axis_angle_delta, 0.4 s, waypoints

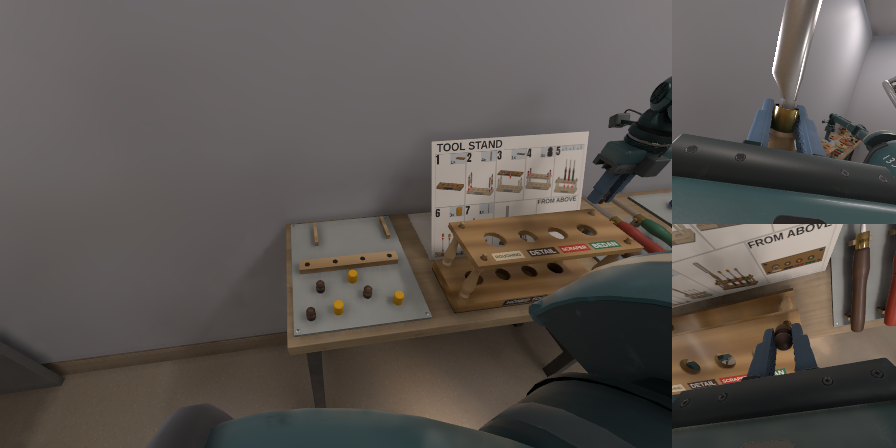R 307 -760 167, 2 1 -100, -28 -96 -1, 20. L 336 342 506, 46 -83 32, -87 -48 1, 26. Base. Head -25 42. Camera 106 -35 525, 67 -31 -67, -42 -91 0

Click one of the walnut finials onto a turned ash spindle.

right position: -0.2 -0.4 -0.5; rotation: -0.99 0.14 0.06 0.6; gripper: 0.0
left position: 0.0 0.0 0.1; rotation: -0.70 -0.71 -0.04 0.1; gripper: 0.0
base: 0.0 0.0 0.0
